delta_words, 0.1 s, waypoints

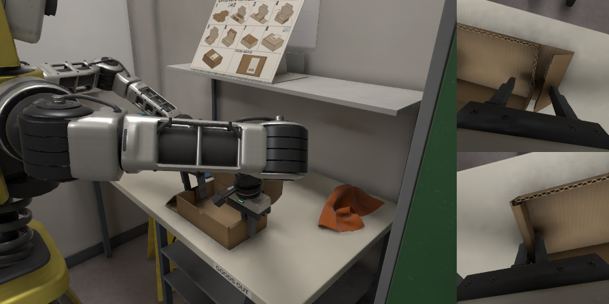R 56 525 718, 6 99 9, -69 -3 73, 9. L -103 497 881, 14 99 -1, -68 11 73, 70. Base. Camera 550, 0 39 92, 100 0 0

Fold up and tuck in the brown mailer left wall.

R left 2 down 2 away 2 tipaway 1 tipleft 1 close 9 L left 21 up 17 away 22 tipnear 6 cw 1 tipright 6 open 30 B500500500
